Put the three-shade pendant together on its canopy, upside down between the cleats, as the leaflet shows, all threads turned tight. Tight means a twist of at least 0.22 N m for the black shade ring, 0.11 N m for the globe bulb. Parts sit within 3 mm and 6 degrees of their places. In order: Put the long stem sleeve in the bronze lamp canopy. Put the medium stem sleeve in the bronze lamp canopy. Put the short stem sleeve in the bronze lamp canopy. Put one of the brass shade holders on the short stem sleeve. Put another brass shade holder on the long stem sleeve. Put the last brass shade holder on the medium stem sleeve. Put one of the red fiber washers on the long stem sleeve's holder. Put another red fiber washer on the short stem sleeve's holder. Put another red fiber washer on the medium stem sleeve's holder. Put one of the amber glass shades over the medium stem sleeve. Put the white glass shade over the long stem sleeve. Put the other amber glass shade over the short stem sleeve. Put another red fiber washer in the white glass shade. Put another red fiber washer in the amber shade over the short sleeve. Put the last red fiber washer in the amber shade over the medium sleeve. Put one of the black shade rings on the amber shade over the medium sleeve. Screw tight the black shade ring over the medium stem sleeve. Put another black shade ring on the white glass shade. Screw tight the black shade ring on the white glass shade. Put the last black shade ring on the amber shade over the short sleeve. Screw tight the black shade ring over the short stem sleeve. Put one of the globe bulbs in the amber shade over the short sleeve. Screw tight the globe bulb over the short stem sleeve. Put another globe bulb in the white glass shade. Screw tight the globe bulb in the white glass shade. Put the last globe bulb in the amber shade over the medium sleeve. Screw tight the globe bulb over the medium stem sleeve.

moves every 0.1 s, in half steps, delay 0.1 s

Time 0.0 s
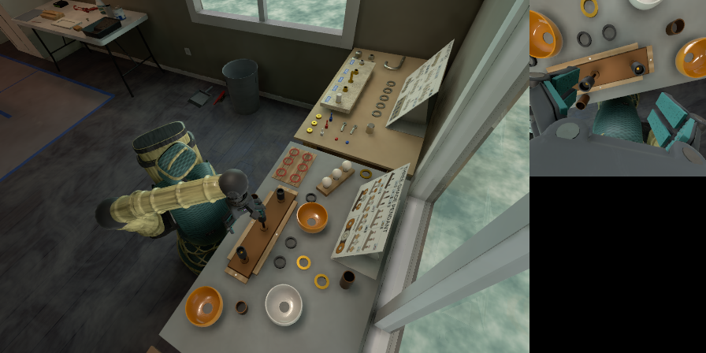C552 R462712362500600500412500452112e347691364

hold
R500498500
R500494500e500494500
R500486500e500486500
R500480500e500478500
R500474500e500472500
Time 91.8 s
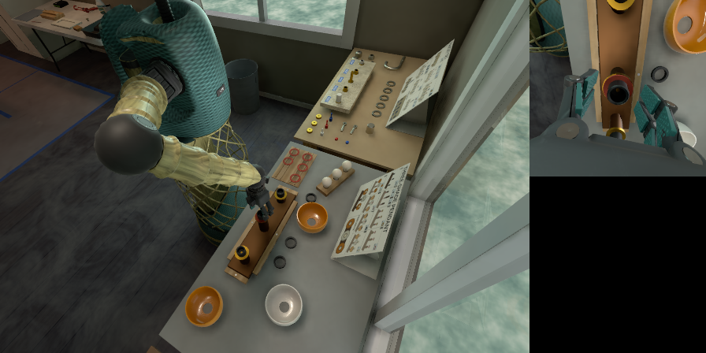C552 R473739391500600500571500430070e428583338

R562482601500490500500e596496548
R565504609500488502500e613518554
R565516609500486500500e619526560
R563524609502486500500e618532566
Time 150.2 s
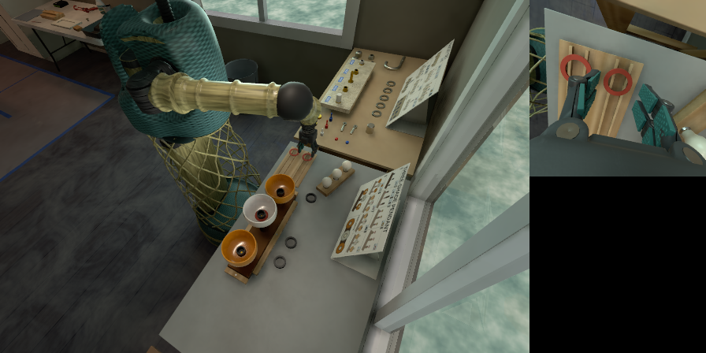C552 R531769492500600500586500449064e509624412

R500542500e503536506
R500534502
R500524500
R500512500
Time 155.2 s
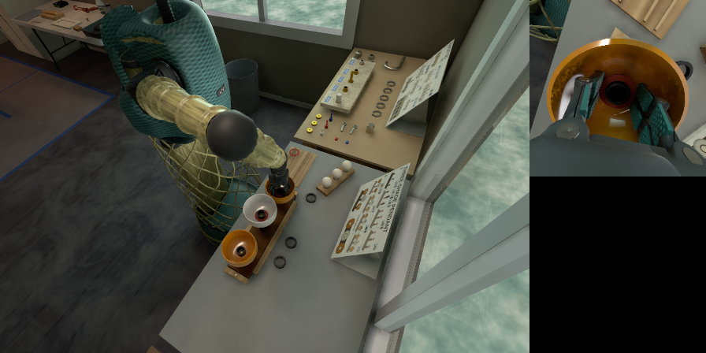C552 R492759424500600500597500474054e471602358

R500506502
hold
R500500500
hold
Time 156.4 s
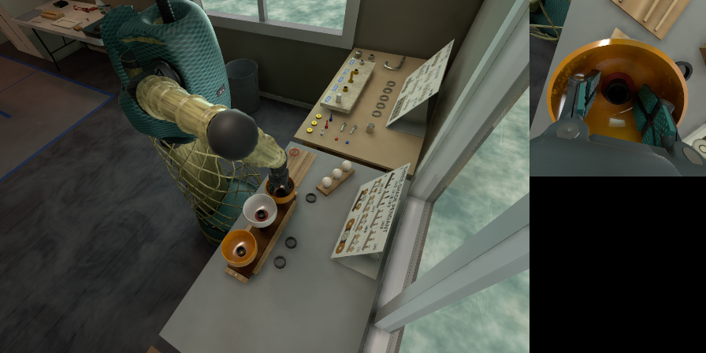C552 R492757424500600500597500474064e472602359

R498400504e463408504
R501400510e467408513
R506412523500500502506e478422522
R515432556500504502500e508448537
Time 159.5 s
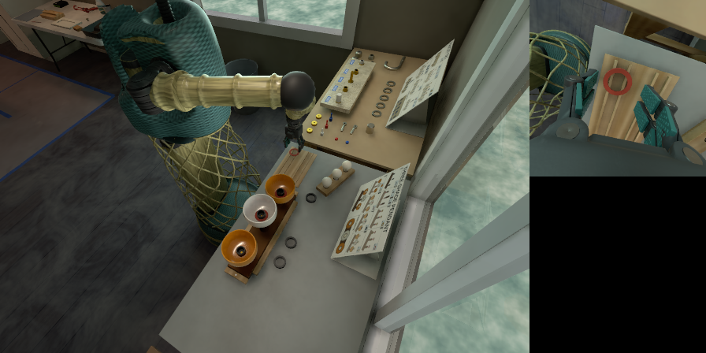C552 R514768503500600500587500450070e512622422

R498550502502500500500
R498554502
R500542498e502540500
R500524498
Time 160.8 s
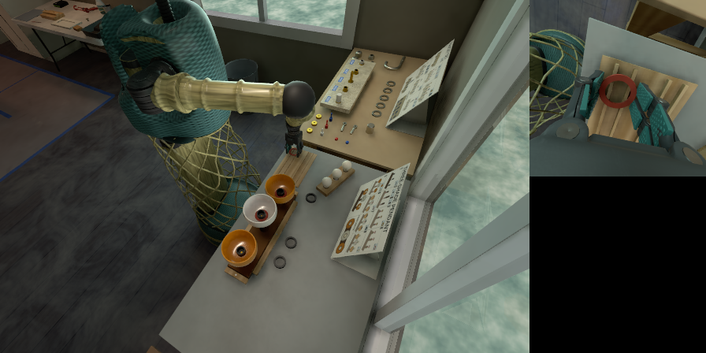C552 R514777503500600501587500450054e512629423

R480404458500498500500e479416448
R472404435500494500500e470406435
R466412416500490502500e460408422
R461422406500488502500e452414419
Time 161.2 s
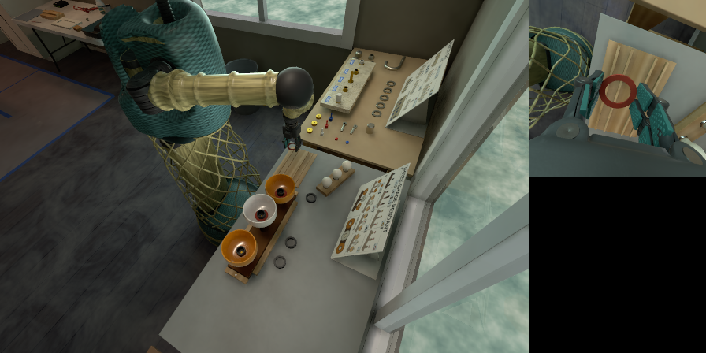C552 R510758495501600501588500452054e508612413

R458430401498484502500e446416418
R456434397498482502500e440418420
R456440395498480502500e434420421
R454442393500478502500e424422420
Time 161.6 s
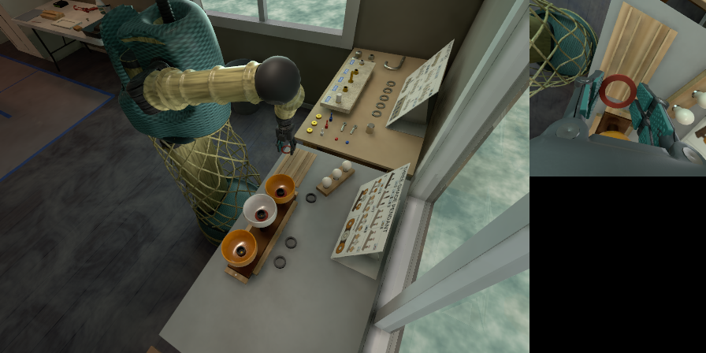C552 R502742474501600500592500462054e497594395

R454446393500476502500e417424425
R455448391498474502500e411426429
R453452389498472502500e406428432
R453456387498472502500e400432436
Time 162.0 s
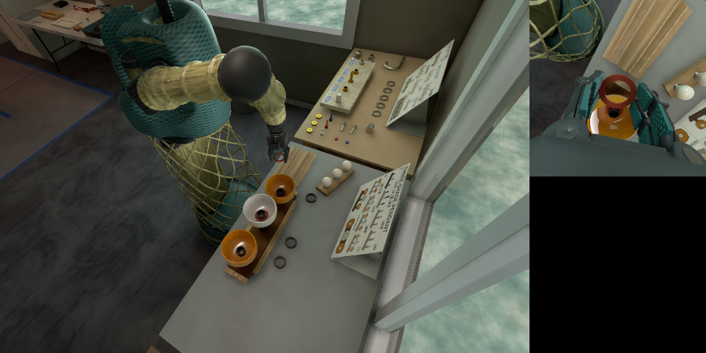C552 R492730451500600501598500479054e479577378

R453458385498472502500e393436441
R451464385498470502500e391442447
R451466383498470500500e386444452
R449472382498470500500e384452456
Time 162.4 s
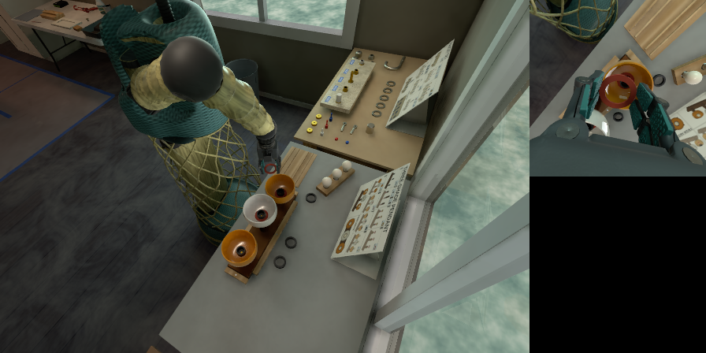C552 R482721427500600501600500500054e456564365

R450476380498470502500e385458462
R450480380498470502500e387466469
R452484381496472502500e388474471
R452490381496474502500e392484471
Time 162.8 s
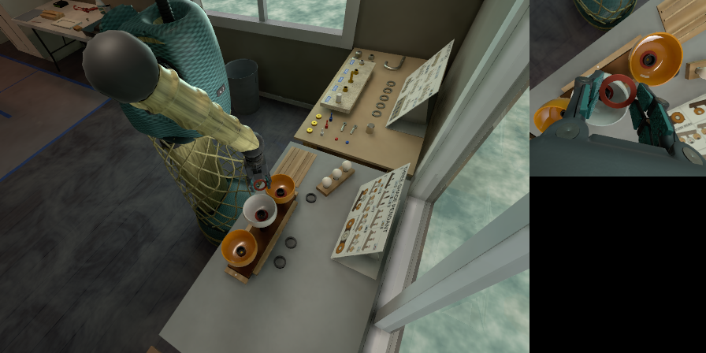C552 R472716402501600501598499522054e430555355

R450494378498474502500e394490473
R450500378498476502500e398500474
R450508376498478502500e404512474
R452524381498482502500e420524472
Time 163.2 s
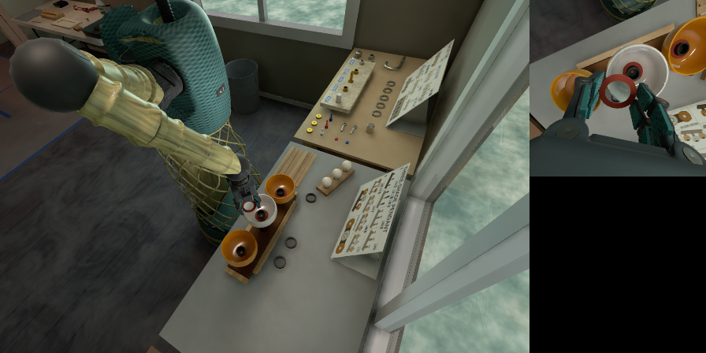C552 R461714377501600501592499540054e405553348

R455540389498484502500e441536468
R463566410496490502500e481550466
R474588435e514564461
R487600465e538572462
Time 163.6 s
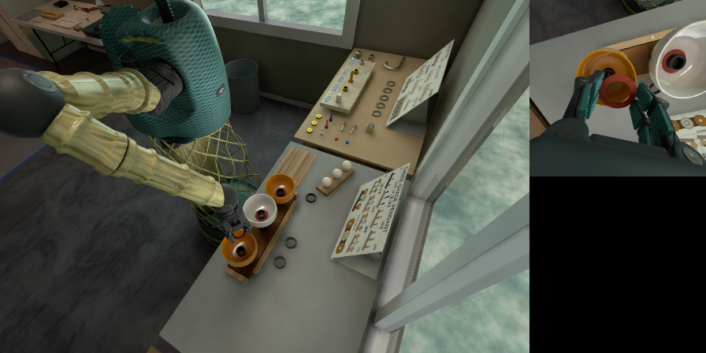C552 R452723355501600501587499550054e392562341

R497598488e546576464
R498578498e537564474
R498552502e522546482
R498526500e507524489
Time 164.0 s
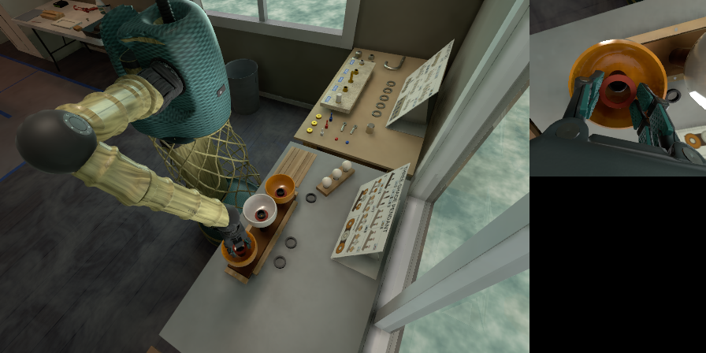C552 R450743350500600500587500550054e400577334

Re500510496
hold
hold
hold
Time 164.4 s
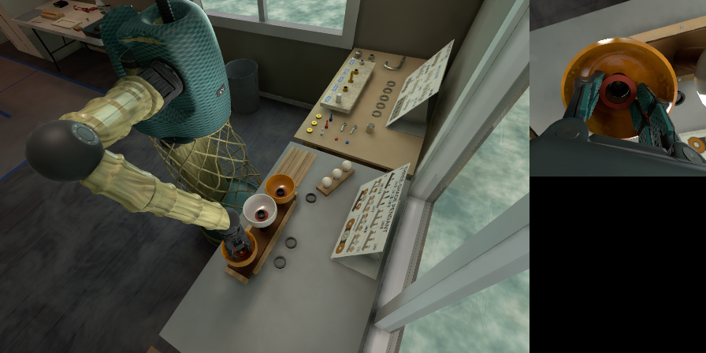C552 R450746350500600500587500550054e400580333

hold
R500498502
hold
hold
R502500502
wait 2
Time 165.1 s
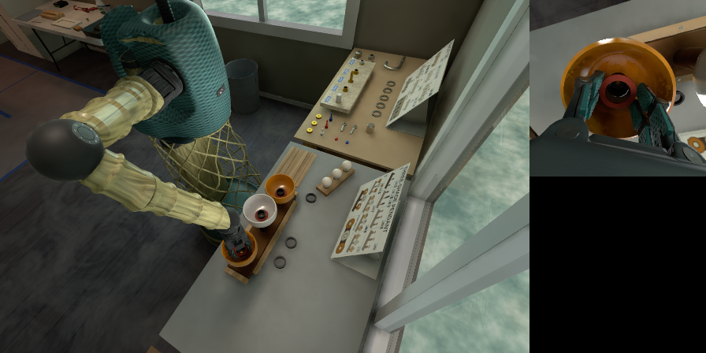C552 R450746350500600500587500550054e401580333

R500500502
R498506504
R498510504
R500510502
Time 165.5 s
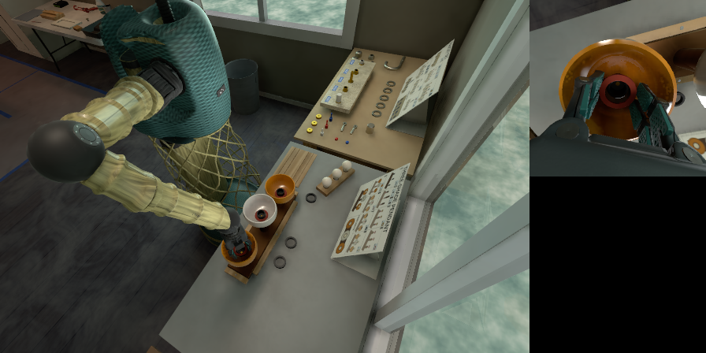C552 R450747351500600500587500550054e401580333

R502510502500502500500
R500510502500516500500
R500508500500530500500e477522488
R500508500500536498500e469524487
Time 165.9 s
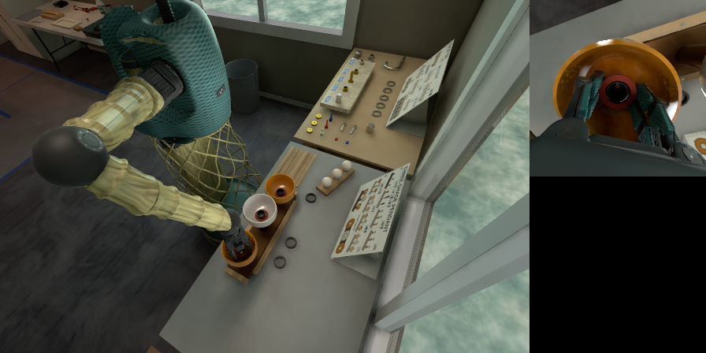C552 R450749351500600500590500543054e401583331

R500508500500534498500e477524490
R500510502500522500500e489518493
R502510502e499514494
R502510502
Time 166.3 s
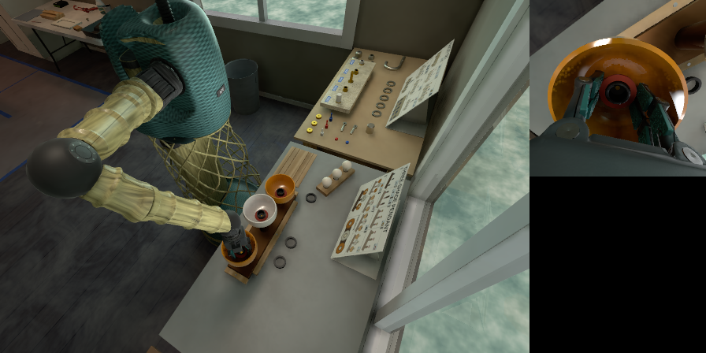C552 R450751351500600500597500524054e397587329

R500508502
hold
hold
hold
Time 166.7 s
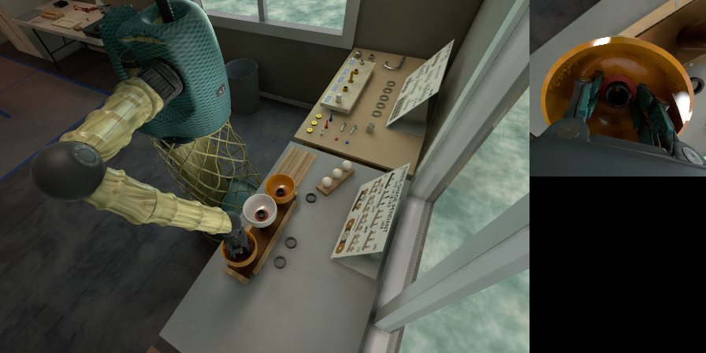C552 R450753351500600500597500524054e397589329

R502500502500500500510
hold
hold
hold
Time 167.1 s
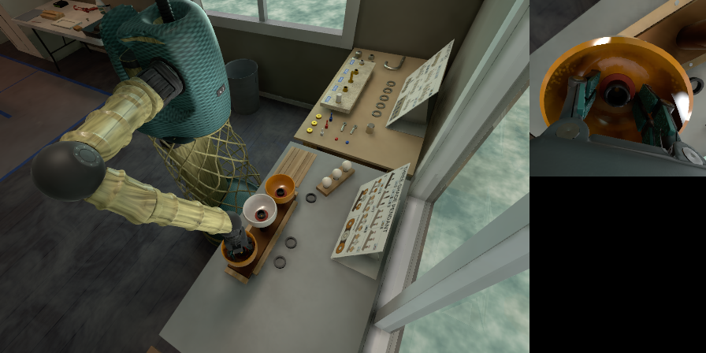C552 R450753351500600500597500524064e397589328

R500488500
R500464500
R500436502e478444520
R500410502e465424529
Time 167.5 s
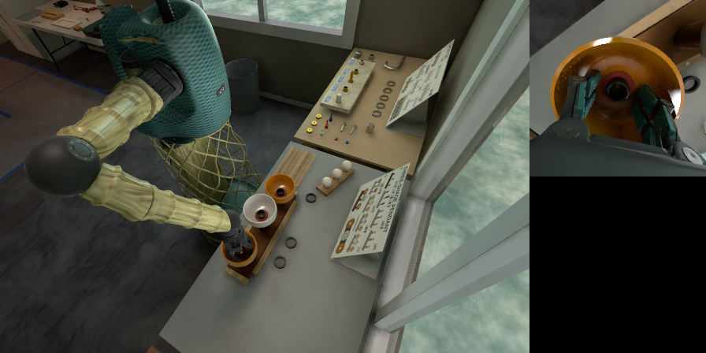C552 R450748350500600500597500524064e397586330

R502398502e462418534
R518406500500496502500e475430532
R542428498500486502510e498454524
R583454496500468502500e529486509
